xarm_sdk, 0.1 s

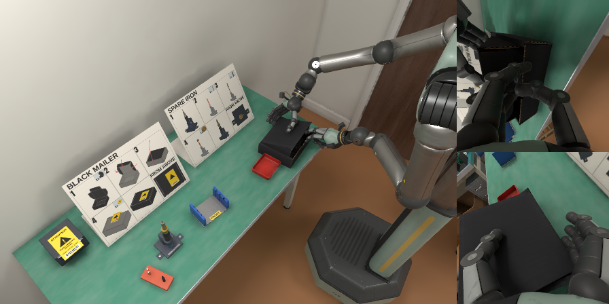R 589 43 92, 7 79 -60, 88 -34 -34, 104, tips 0 -61 145, 23 60 146, 0 61 147, -23 57 148. L 428 15 64, 77 -1 -64, -64 -6 -76, 15, tips 0 -16 121, 23 -11 148, 0 -49 147, -23 -19 149. Base. Camera 157 1058 1232, 36 -51 -78, -81 -58 0
right.set_servo_cartesian([588.6, 42.8, 92.2, -150.8, -46.2, 46.9])
right.set_gripper_position(702)
right.move_thumb(0.0, -61.3, 144.9)
right.move_index(23.0, 59.8, 146.5)
right.move_middle(0.0, 60.5, 146.8)
right.move_ring(-23.0, 57.2, 147.5)
left.set_servo_cartesian([427.7, 15.1, 64.3, -130.1, -3.2, -88.3])
left.set_gripper_position(103)
left.move_thumb(0.0, -15.5, 120.6)
left.move_index(23.0, -11.0, 147.8)
left.move_middle(0.0, -48.5, 147.4)
left.move_ring(-23.0, -19.0, 149.1)
base.move(0.0, 0.0, 0.0)

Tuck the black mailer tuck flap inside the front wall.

right.set_servo_cartesian([582.5, 41.1, 87.4, -154.8, -48.0, 52.5])
right.set_gripper_position(705)
right.move_thumb(0.0, -62.0, 144.9)
right.move_index(23.0, 59.7, 146.8)
right.move_middle(0.0, 60.8, 146.9)
right.move_ring(-23.0, 50.6, 148.5)
left.set_servo_cartesian([422.1, 15.1, 54.2, -134.4, -3.4, -88.2])
left.set_gripper_position(71)
left.move_thumb(0.0, -15.5, 119.1)
left.move_index(23.0, -11.2, 147.8)
left.move_middle(0.0, -43.5, 148.9)
left.move_ring(-23.0, -9.0, 146.3)
base.move(-0.1, 0.0, 0.0)
